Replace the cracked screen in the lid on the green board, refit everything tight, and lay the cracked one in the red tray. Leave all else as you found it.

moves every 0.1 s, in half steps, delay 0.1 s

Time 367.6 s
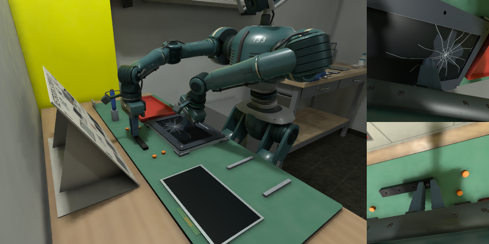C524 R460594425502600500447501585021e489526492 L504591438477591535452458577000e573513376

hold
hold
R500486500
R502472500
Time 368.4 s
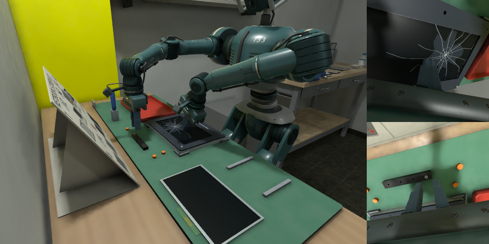C524 R462587427501600500447501585022e486521498 L504591438477591535452458577000e573513376

R566498568
R568502572e473478579
R568504572e480478571
R568504572
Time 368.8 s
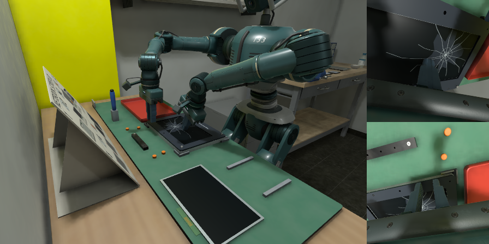C524 R477585443501600500446501584022e477514519 L504591438477591535452458577000e573513376

R570506572
R568506572
R568506572
R566506570
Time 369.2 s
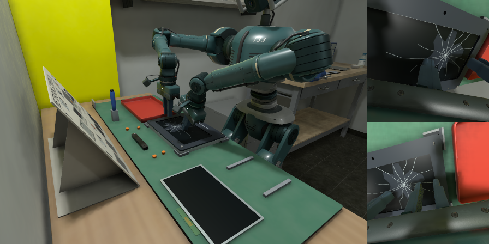C524 R492586458501600500447501584022e475513532 L504591438477591535452458577000e573513376

R560504562
R552504554
R539506541e501492522
R527504527e500494514
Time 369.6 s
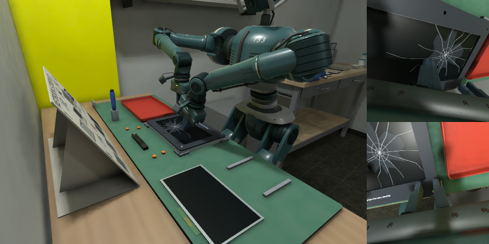C524 R504586472501600500447501584022e474512540 L504591438477591535452458577000e573513376

R514502514
hold
hold
hold
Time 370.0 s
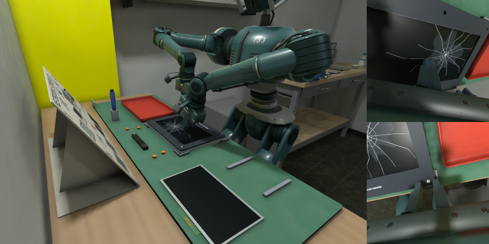C524 R507587474501600500447501585022e474512541 L504591438477591535452458577000e573513376

R498514500
R496524500
R496522500
R498514500
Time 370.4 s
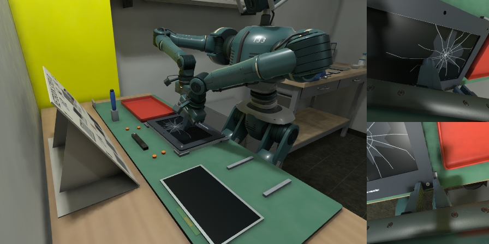C524 R506590474501600500447501585022e474514540 L504591438477591535452458577000e573513376

hold
hold
R500500500500500500478
hold
hold
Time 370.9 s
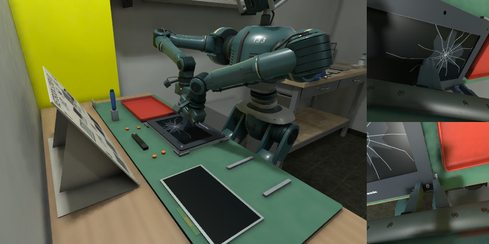C524 R506591474501600500447501585021e474515540 L504591438477591535452458577000e573513376

hold
hold
hold
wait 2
R500496498
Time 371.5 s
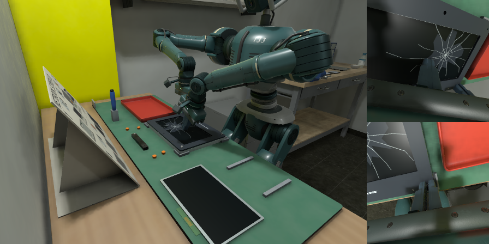C524 R506591475501600500447501585006e474514540 L504591438477591535452458577000e573513376

R500492498
R498486500
R498484500
R500490500
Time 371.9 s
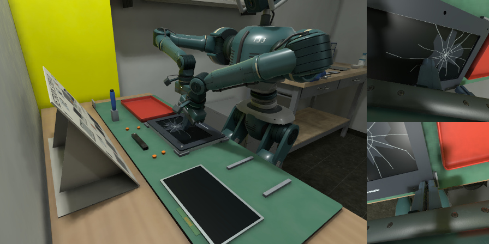C524 R506589474501600500447501585006e474514540 L504591438477591535452458577000e573513376

hold
hold
hold
R485498482
R471494463
